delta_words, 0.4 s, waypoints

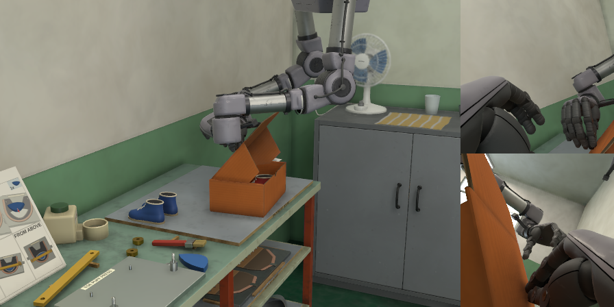R 23 492 1888, 0 64 -77, -25 -75 -62, 0, tips 14 46 123, 21 53 126, 5 51 126, -11 51 122, -29 52 110. L -23 424 1761, 13 68 72, 47 60 -65, 61, tips 15 4 124, 23 -74 125, 5 -71 125, -13 -69 122, -31 -63 110. Base. Camera 686, 0 26 96, 100 1 0

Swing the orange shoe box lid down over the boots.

R right 0t502509497i499492497m500496498r500501500l500500500 L right 29 up 43 away 20 tipaway 2 ccw 15 tipleft 10 close 13t500499500i498515500m500512500r501511499l501504500 B500500500
